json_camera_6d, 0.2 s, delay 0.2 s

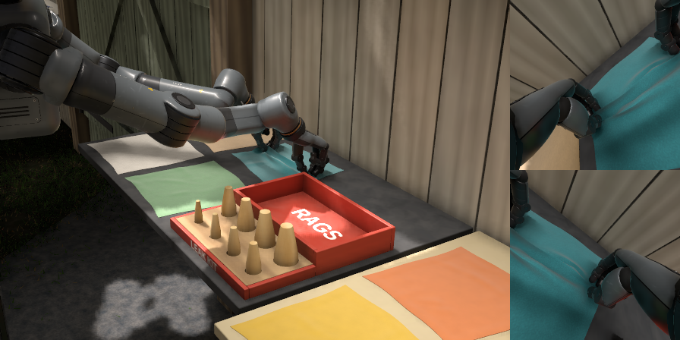R 137 4 1758, 1 91 41, 86 -22 46, 7, tips 18 38 121, 25 62 124, 6 61 123, -13 41 58. L 31 -63 1911, 1 91 41, -86 22 -46, 3, tips 18 -41 120, 25 -64 124, 6 -58 122, -13 -40 59. Base. Camera 722, 0 -92 -40
{"right": {"position": [0.137, 0.004, 1.758], "rotation": [-0.511, -0.351, 0.785, 0.860, -0.219, 0.462], "gripper": 0.007, "thumb": [0.018, 0.038, 0.121], "index": [0.025, 0.062, 0.124], "middle": [0.006, 0.061, 0.123], "ring": [-0.013, 0.041, 0.058]}, "left": {"position": [0.031, -0.063, 1.911], "rotation": [0.511, 0.352, -0.784, -0.860, 0.216, -0.463], "gripper": 0.003, "thumb": [0.018, -0.041, 0.120], "index": [0.025, -0.064, 0.124], "middle": [0.006, -0.058, 0.122], "ring": [-0.013, -0.040, 0.059]}, "base": [0.000, 0.000, 0.000]}

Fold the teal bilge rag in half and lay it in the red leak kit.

{"right": {"position": [0.137, 0.008, 1.760], "rotation": [-0.510, -0.350, 0.786, 0.860, -0.212, 0.464], "gripper": 0.012, "thumb": [0.017, 0.034, 0.123], "index": [0.025, 0.062, 0.125], "middle": [0.006, 0.062, 0.124], "ring": [-0.013, 0.042, 0.060]}, "left": {"position": [0.029, -0.058, 1.914], "rotation": [0.511, 0.357, -0.782, -0.860, 0.206, -0.467], "gripper": 0.010, "thumb": [0.017, -0.034, 0.123], "index": [0.025, -0.060, 0.124], "middle": [0.006, -0.059, 0.123], "ring": [-0.013, -0.042, 0.059]}, "base": [0.000, 0.000, 0.000]}
